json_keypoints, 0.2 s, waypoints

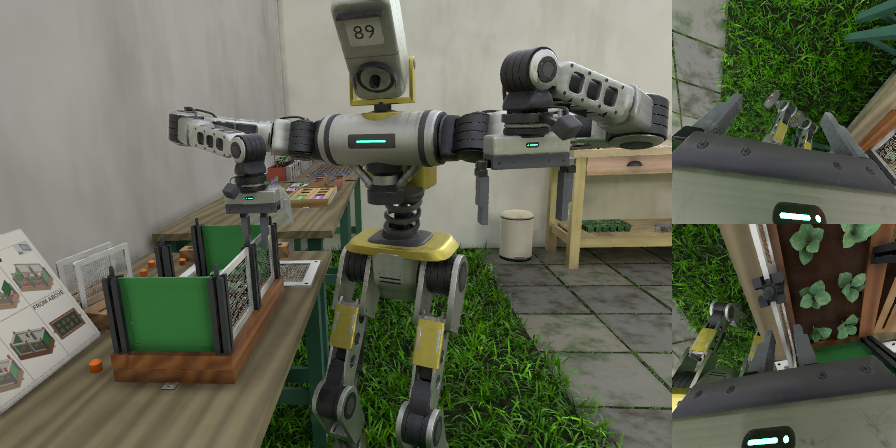R 311 -194 182, 0 0 -100, 39 -92 0, 26. L 350 361 292, 0 0 -100, 50 -87 0, 110. Base. Camera 1095 456 457, -85 -48 -23, -48 87 -5
{"right": {"points": [311.1, -193.8, 301.9, 302.2, -172.4, 181.9, 320.3, -214.9, 181.9]}, "left": {"points": [350.2, 360.8, 411.9, 382.6, 304.5, 291.8, 317.6, 417.1, 291.9]}, "base": [0.0, 0.0, 0.000]}

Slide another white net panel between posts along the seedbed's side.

{"right": {"points": [311.6, -195.9, 325.9, 302.7, -174.6, 205.9, 320.8, -217.1, 205.9]}, "left": {"points": [349.9, 361.1, 411.7, 382.3, 304.8, 291.7, 317.3, 417.4, 291.8]}, "base": [-0.1, 0.0, 0.000]}
